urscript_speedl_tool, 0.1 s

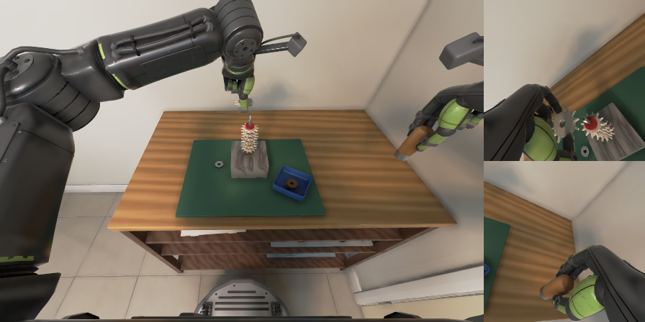R 357 240 270, -1 100 0, 40 0 91, 19, tips 15 28 124, 24 65 126, 5 60 124, -10 43 56, -22 42 51. L 7 269 440, -1 100 -1, 0 -1 -100, 24, tips 16 -20 107, 16 -75 108, 6 -45 63, -10 -43 56, -22 -41 51. Base. Head 0 49. Camera 1349, 0 75 66, 100 0 0

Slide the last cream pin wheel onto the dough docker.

speedl(in_tool([0.000, 0.000, 0.000, 0.00, 0.00, 0.00]), a=5) # right
rq_move(244) # right
set_thumb([0.000, 0.000, 0.000]) # right
set_index([0.000, 0.000, 0.000]) # right
set_middle([0.000, 0.000, 0.000]) # right
set_ring([0.000, 0.000, 0.000]) # right
set_little([0.000, 0.000, 0.000]) # right
speedl(in_tool([0.029, -0.033, 0.006, 0.00, 0.00, 0.00]), a=5) # left
rq_move(230) # left
set_thumb([0.000, 0.000, 0.000]) # left
set_index([0.000, 0.000, 0.000]) # left
set_middle([0.000, 0.000, 0.000]) # left
set_ring([0.000, 0.000, 0.000]) # left
set_little([0.000, 0.000, 0.000]) # left
set_base([0.000, 0.000, 0.00])
set_head([0.00, 0.00])
